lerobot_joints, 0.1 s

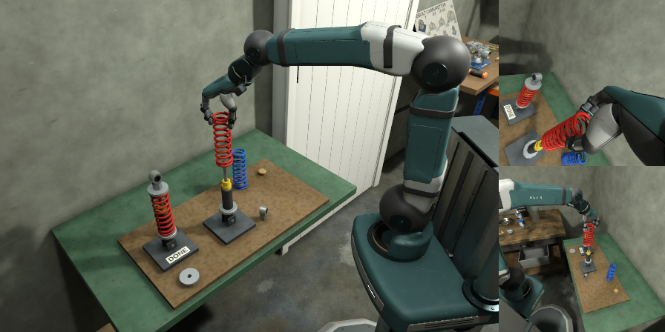R joints 36 -4 105 42 -1, 459 -272 397, 0 -1 -100, 82 -58 1, 40, tips 15 16 124, 21 70 126, 4 72 125. Torso joints 609. Base. Camera 477 624 928, -8 -79 -60, -99 12 -2
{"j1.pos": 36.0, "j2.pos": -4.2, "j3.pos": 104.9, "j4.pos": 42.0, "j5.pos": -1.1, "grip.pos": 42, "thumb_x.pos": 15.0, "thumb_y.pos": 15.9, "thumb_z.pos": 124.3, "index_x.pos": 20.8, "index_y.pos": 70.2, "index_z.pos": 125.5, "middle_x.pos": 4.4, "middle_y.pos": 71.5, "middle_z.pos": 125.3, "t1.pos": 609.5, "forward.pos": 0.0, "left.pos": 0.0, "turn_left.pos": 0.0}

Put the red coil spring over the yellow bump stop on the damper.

{"j1.pos": 36.0, "j2.pos": -3.4, "j3.pos": 110.2, "j4.pos": 35.8, "j5.pos": -1.1, "grip.pos": 26, "thumb_x.pos": 16.0, "thumb_y.pos": 37.9, "thumb_z.pos": 120.3, "index_x.pos": 20.8, "index_y.pos": 57.2, "index_z.pos": 122.5, "middle_x.pos": 3.4, "middle_y.pos": 63.6, "middle_z.pos": 123.3, "t1.pos": 609.5, "forward.pos": 0.0, "left.pos": 0.0, "turn_left.pos": 0.0}
